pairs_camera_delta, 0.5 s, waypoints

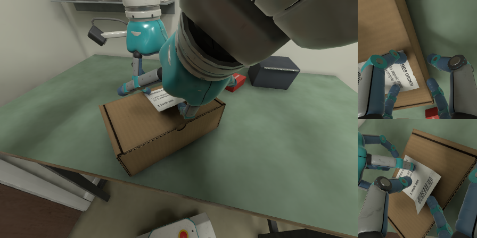R 3 -55 235, -18 4 98, 13 99 -2, 37, tips 0 -20 123, 96 0 108, 0 30 126, -96 0 109. L -58 -88 319, 2 71 70, -87 -34 37, 66, tips 0 28 124, 30 0 123, 0 -51 124, -31 0 124. Base. Head -16 46. Camera 1063, 0 -69 -72

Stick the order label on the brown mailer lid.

R: position x=+104 y=-47 z=-7 rotation rx=-20.1 ry=+8.5 rz=+9.0 grip=+1 thumb thumb_x=+0 thumb_y=-5 thumb_z=+0 index index_x=+0 index_y=+0 index_z=+0 middle middle_x=+0 middle_y=-5 middle_z=-3 ring ring_x=+0 ring_y=+0 ring_z=+0 | L: position x=-6 y=+1 z=+8 rotation rx=+0.9 ry=-1.5 rz=+0.2 grip=-44 thumb thumb_x=+0 thumb_y=+0 thumb_z=-1 index index_x=-1 index_y=+0 index_z=+0 middle middle_x=+0 middle_y=+25 middle_z=+0 ring ring_x=+2 ring_y=+0 ring_z=+0 | base forward=+0 left=+0 turn_left=+0.0 | head pan=+0.1 tilt=+0.0
